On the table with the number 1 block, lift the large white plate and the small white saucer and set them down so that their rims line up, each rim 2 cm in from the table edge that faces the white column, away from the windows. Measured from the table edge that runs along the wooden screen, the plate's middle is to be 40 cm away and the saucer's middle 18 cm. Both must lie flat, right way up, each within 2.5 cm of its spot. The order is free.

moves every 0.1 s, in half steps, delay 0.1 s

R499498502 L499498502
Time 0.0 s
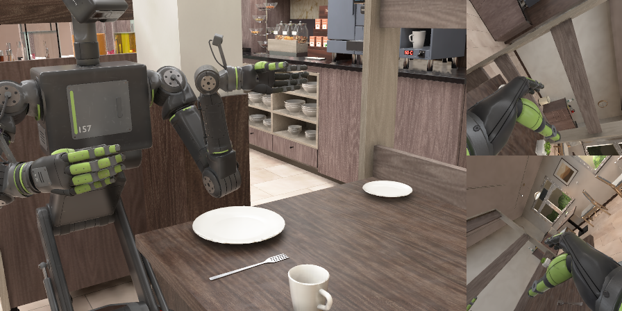C516 R438559474588485546543483411096t515488623i521606624m504606625r487607622l472604602e337609517 L535534574586483451449479417096t515512623i521394624m504394625r487393622l472396602e486612589

hold
Li501500500r500511501l500502501
Li502500500m501500500r500542494l502524507
Lm502500500r502564467l506554496
Lr503552448l507561468
Li501500500r502524456l505539455
Ll501511465
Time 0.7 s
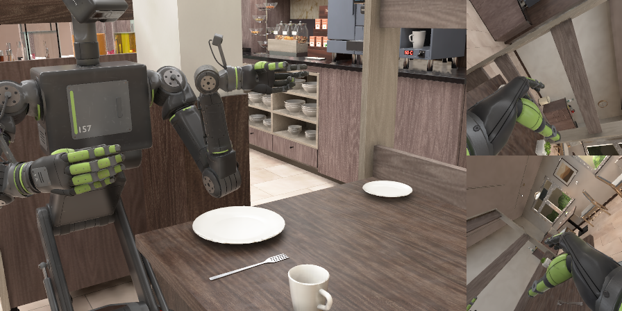C516 R438559474588485546543483411096t515488623i521606624m504606625r487607622l472604602e337609517 L535534574586483451449479417096t515512623i523394624m506394625r489457591l477450598e486612589

Lr500500495l500499483
Lt500499500i500501500m500501500r500499495
L506504505504500501500t500488501i500515501m500512500l501500497
L512514507512500505500i500515501
L518524511521502506500t500486501i500513500m500512500
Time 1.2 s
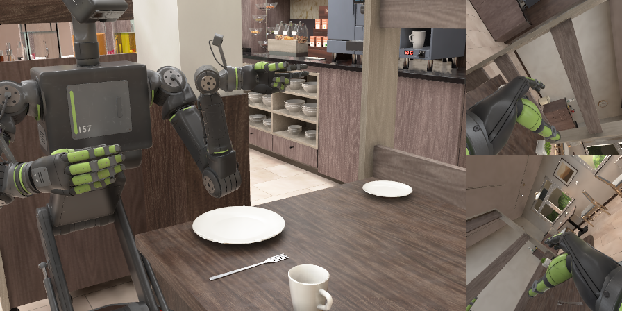C516 R438559474588485546543483411096t515488623i521606624m504606625r487607622l472604602e337609517 L535535574586484451449480417096t515509624i524399625m506397625r490460567l478461560e486612590

L523532514525502507500t500488500i500511500m500512500
L529538514530502510500t500487500i500512500m500512500
L532542515535504510500t500487500i500512500m500512500e511512555
L534544515537504512500t500488500i500512500m500512500e512512561
L534544517537502512500t500490500i500512500m500512500e509510558
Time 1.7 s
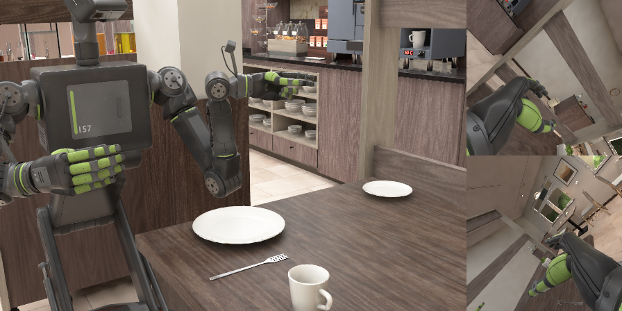C516 R438559474588485546543483411096t515488623i521606624m504606625r487607622l472604602e337609517 L542545576585503448448497415054t515488624i524421625m506417625r490460566l479461560e488616601

L534544515537502512500t500491500i500511500m501512500e508508554
L532544515536502510500t500491500i500505500e508506554
L532544515535502510500t500495500i500503500m500505500e508504552
L534544515535502512500t500496500m500504500
L534544515537504512500t500498499i500502499m500502499
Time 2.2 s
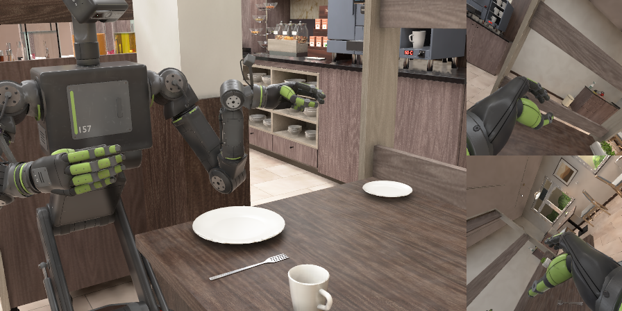C516 R438559474588485546543483411096t515488623i521606624m504606625r487607622l472604602e337609517 L552558580582529451445520419026t515474625i524434625m507433625r490460566l479461560e490618616

L533544513537504512500t501490497i499506498m500506498r500500498l500500498
L533544513536502510500t500496499i500502499m500502499r500500499l500500499
L533544513536502510500t501492498i500504499m500504499r500500498l500500498e510492545
L533544513537502512500t501489497i500505499m499505498r500500497l500500497e512488545
L535544512537502512500t499504501i500496501m500498501r500500501l500500501e510488539
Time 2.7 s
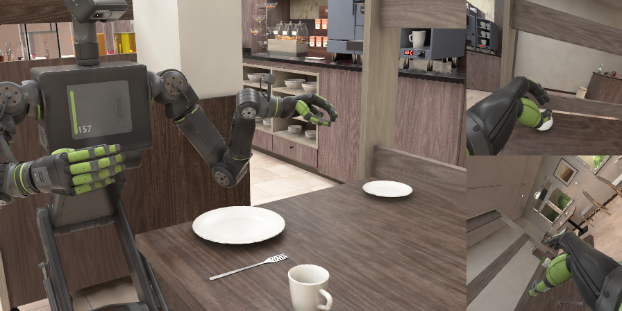C516 R438559474588485546543483411096t515488623i521606624m504606625r487607622l472604602e337609517 L561571584577552463440541431014t516467623i523438624m506438624r490460565l479461559e492617628

L535546512535502510500t499508503i500495502m500496502e509488535
L533546511535504510500t499510503r500500502l500500502
L533544511537504512500m500498501r500500501
L533544511537502512500
L533544511535502510500
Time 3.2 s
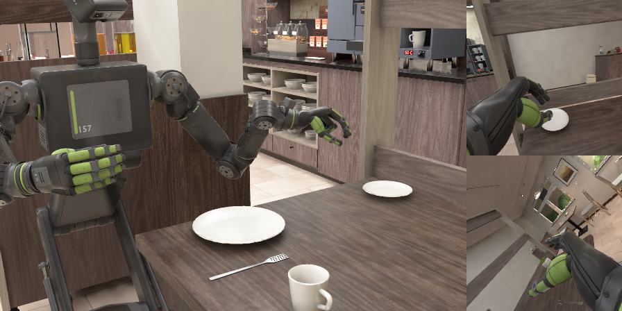C516 R438559474588485546543483411096t515488623i521606624m504606625r487607622l472604602e337609517 L571585587570569482433554449020t515471624i523435626m506436625r490460566l478461559e495614637

L531544511534504508500
L528540510532504509500e515482521
L526536509528502508500e517482514
L523530506523502508500
L518526505521502506500
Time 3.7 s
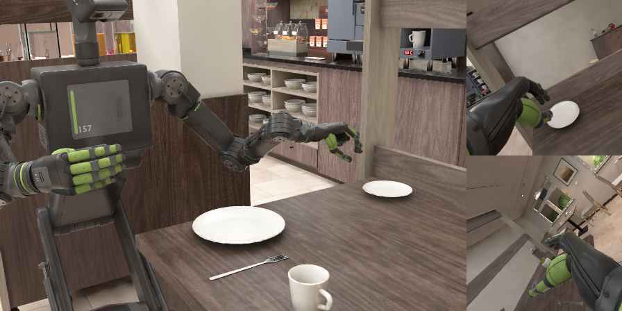C516 R438559474588485546543483411096t515488623i521606624m504606625r487607622l472604602e337609517 L579597590563577504427561469021t515471624i523435626m506436625r490460566l478461559e498610642

L516522505518502505500
L512518507516500504500
R498498501 L507510504511500503500
hold
L498498501
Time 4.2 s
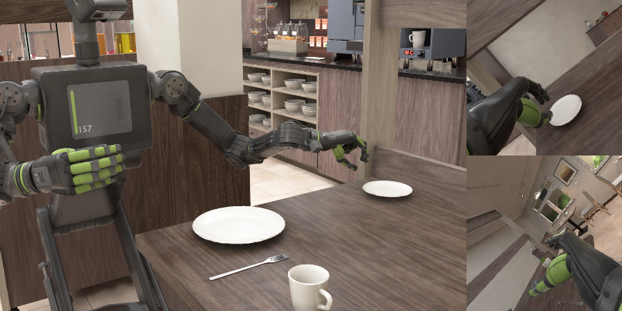C516 R438559474588485546543483411096t515488623i521606624m504606625r487607622l472604602e337609517 L583603592560579516424562479021t515471624i523435626m506436625r490460566l478461559e501608643

hold
hold
hold
L498496501
L496494499
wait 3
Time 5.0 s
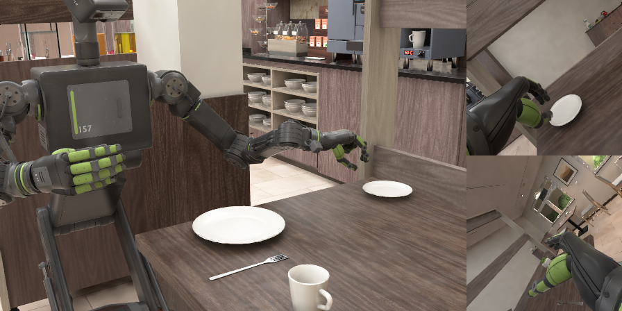C516 R438559474588485546543483411096t515488623i521606624m504606625r487607622l472604602e337609517 L583603592560579516424562479021t515471624i523435626m506436625r490460566l478461559e501608643

L501516502501500498500
L503536503502500493500
L505550503501500491500e481512512
L505554503503500489500e483510512
L506558505503500489500
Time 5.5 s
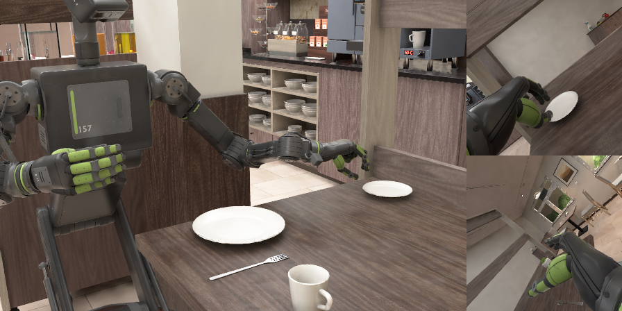C516 R438559474588485546543483411096t515488623i521606624m504606625r487607622l472604602e337609517 L584611592563576517427565480021t515471624i523435626m506435625r490460566l478461559e498609644

L506558505503500489500
L509548503501500491500
L514534504502500493500
L521518506501500496500
L526508509
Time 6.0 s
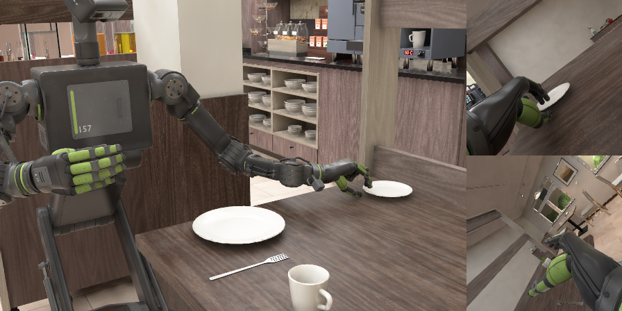C516 R438559474588485546543483411096t515488623i521606624m504606625r487607622l472604602e337609517 L588624593569570519433572482019t515469624i523435626m506435625r490460566l478461559e494612644

L526504509
L521504508t499504501
L512502507t499505502
Lt499506502
Lt499507502
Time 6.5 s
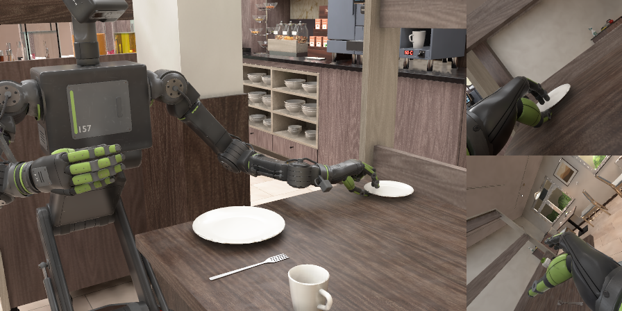C516 R438559474588485546543483411096t515488623i521606624m504606625r487607622l472604602e337609517 L593624594570569518433572482017t515468624i523435626m506435625r490460566l478461559e496611643

L501504502t499508501
Lt499504501i500506500m500505500
Lt499502501
Lt500502501i500506500m500506500
Li500506500m500506500
Li500506500m500506500
Li500507499m500506499
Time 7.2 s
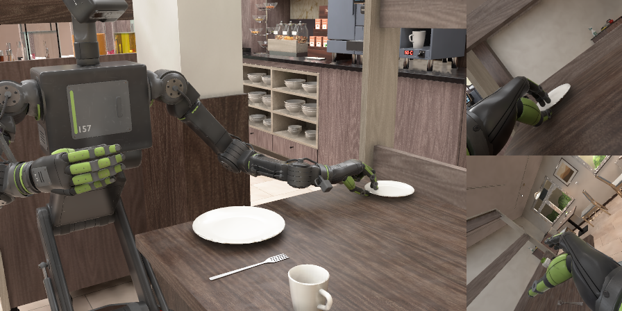C516 R438559474588485546543483411096t515488623i521606624m504606625r487607622l472604602e337609517 L593624594570569518433572482009t515466624i523442626m506442626r490460566l478461559e496611643

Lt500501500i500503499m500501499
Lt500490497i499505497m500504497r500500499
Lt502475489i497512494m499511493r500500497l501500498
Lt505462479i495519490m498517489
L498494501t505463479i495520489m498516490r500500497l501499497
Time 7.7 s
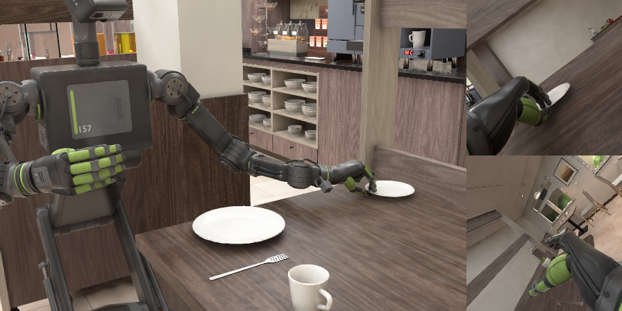C516 R438559474588485546543483411096t515488623i521606624m504606625r487607622l472604602e337609517 L593625595569570518433572482000t515463623i523448624m506449623r490460565l478461559e496611643

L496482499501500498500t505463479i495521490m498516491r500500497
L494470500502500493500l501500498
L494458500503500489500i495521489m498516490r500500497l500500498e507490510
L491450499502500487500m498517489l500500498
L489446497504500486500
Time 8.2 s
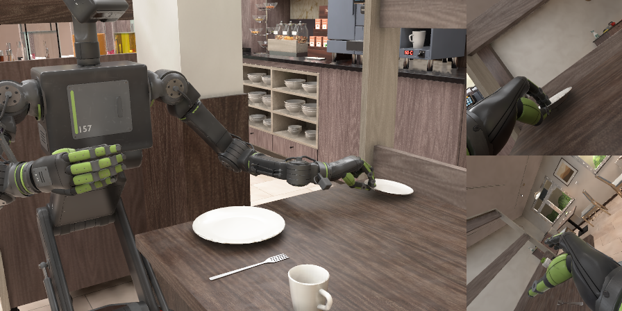C516 R438559474588485546543483411096t515488623i521606624m504606625r487607622l472604602e337609517 L593620595573566519436575483000t515461623i522449625m506449624r490460561l479460555e497610644

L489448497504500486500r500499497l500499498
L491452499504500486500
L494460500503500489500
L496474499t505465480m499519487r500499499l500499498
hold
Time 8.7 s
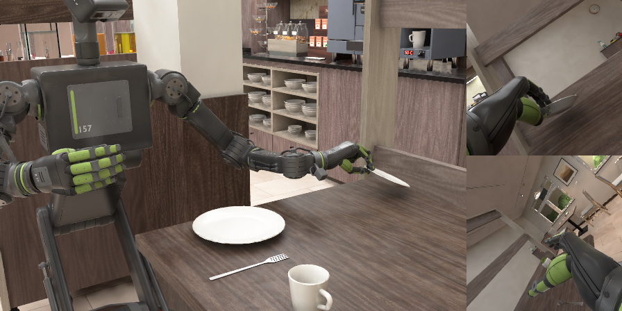C516 R438559474588485546543483411096t515488623i521606624m504606625r487607622l472604602e337609517 L591608594580557521445582485000t515460622i523449625m506449624r490459557l478459552e498609646

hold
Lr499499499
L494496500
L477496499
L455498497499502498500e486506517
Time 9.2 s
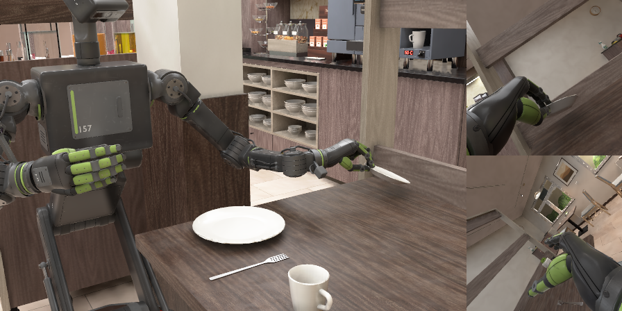C516 R438559474588485546543483411096t515488623i521606624m504606625r487607622l472604602e337609517 L591606594580556521446583485000t515461622i523449625m506449624r490458556l478458551e498609646

L434498495501504498500
L419498494502504499500
L412500492500504500500
L416504492498504501500e467514516
L433518493499502504500
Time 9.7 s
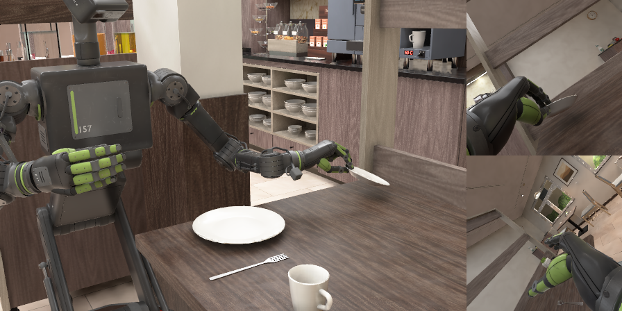C516 R438559474588485546543483411096t515488623i521606624m504606625r487607622l472604602e337609517 L573607592581556519446583487000t515460622i523449625m506449624r490458556l478458551e491612651

L453530498499502509500
L477544499497502511500t505466481r500499500
L494546502498500513500
L502544501498500513500
L507538502497500511500e498502499
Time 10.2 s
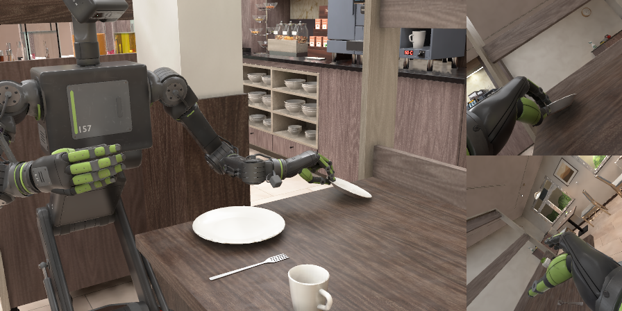C516 R438559474588485546543483411096t515488623i521606624m504606625r487607622l472604602e337609517 L563616592576563516439578487000t515461622i523449625m506449624r490457556l478458551e484615653

L505532503499500509500
L502522501500500506500
L501512502499500504500t505464479m499517489
hold
hold
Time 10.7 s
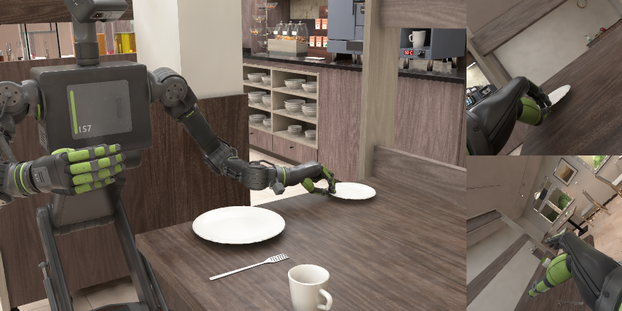C516 R438559474588485546543483411096t515488623i521606624m504606625r487607622l472604602e337609517 L564624592572568515434573486000t516463623i523450624m505450623r490457556l478458551e484616652

hold
L500496500t502479492i498510496m499509495
L500494500t500499500i500500501m500501500
L500490500t500502500i500498500m500498500
L500490500t500503499i500495499m502495500
L496490499t500509499i501487500m501486500r500501502l500501501
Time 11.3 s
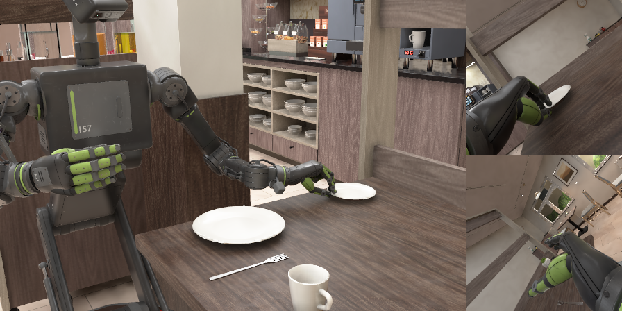C516 R438559474588485546543483411096t515488623i521606624m504606625r487607622l472604602e337609517 L564623592571568515433573486001t516466624i523449625m505450623r490457556l478458551e484616652

L489490497t500523500i500478500m501477502r500502504l501503503
L480488496t500537499i501467501m501466502r500501503l500501504
L475482493t500539499i500462500m500464502r500501506l500501503
L477468494498500507500t500533498i500470500m500468501l501501506e505498496
L484452496498500513500t498529494r500501505e517494493
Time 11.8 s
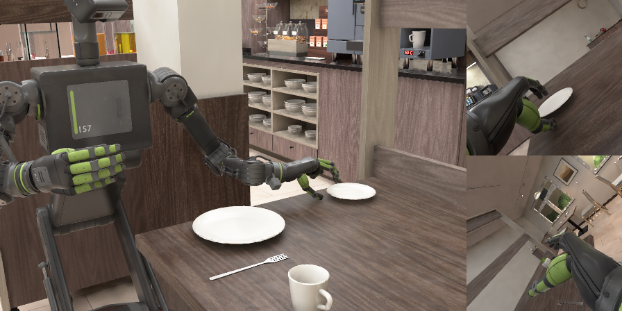C516 R438559474588485546543483411096t515488623i521606624m504606625r487607622l472604602e337609517 L561619591572568515434574485064t516492625i524413626m506413626r490459560l478460554e483616652

L496428499497500518500t499522492i499493498m500491499r500500502e531490484
L506406500497500518500t500503499r500500502e544484472
L520400504496500516500t500494502i500498499e555478466
L533406506497500511500t500492504e557472468
L536418510499500509500e552470471
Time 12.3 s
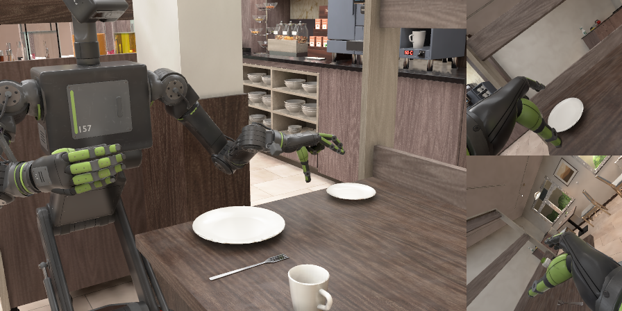C516 R438559474588485546543483411096t515488623i521606624m504606625r487607622l472604602e337609517 L561600591561578513424563483096t515518621i523398626m506394625r490460566l479461559e492613647

L534430508500500506500t500497501e545468476
L527444506499500504500e538472480
L520454504499500502500e529476485
L509472503499500502500
hold
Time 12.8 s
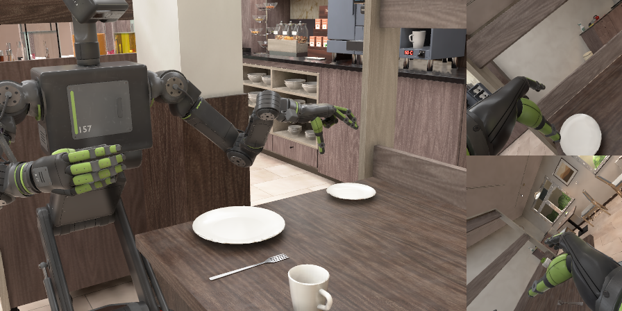C516 R438559474588485546543483411096t515488623i521606624m504606625r487607622l472604602e337609517 L569584593556582512420558483096t515512623i523398626m506394625r490460566l479461559e504605641

hold
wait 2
Ri501500500r500492501l500499501
Ri502500500m501500500r500462496l502480507
Rm502500500r502437471l505448498
Rm502500500r502446450l507437471
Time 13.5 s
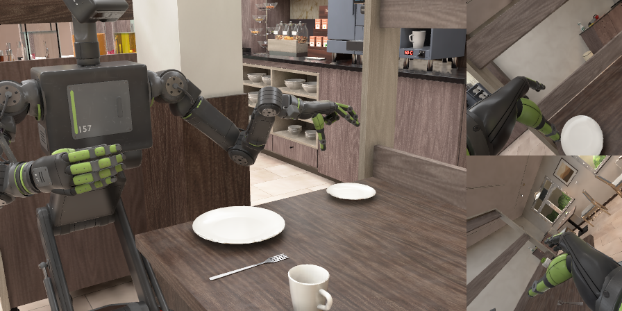C516 R438559474588485546543483411096t515488623i522605624m504606625r487593623l472599605e337609517 L569583593556582512420557483096t515512623i523398626m506394625r490460566l479461559e504605640

Ri501500500r502473451l505458452
Rr501495472l502486464
Rl500500482
Rl500501495
R499500502t500511501i500485501m500488500r500500499l501501496
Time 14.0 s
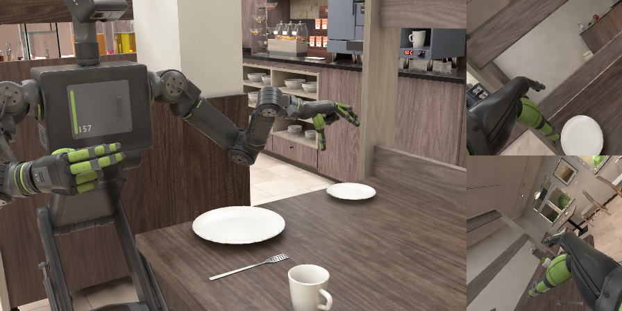C516 R438559474588485546543483411096t515488623i524605624m506606625r490540567l478538563e337609517 L569583593556582512420557483096t515512623i523398626m506394625r490460566l479461559e504605640

R500502506t500512501
R500502508t500513501i500487500m500488500
Rt500512500i500490500m500488500
Rt500513500i500488500m500488500
Rt500512500i500488500m500488500
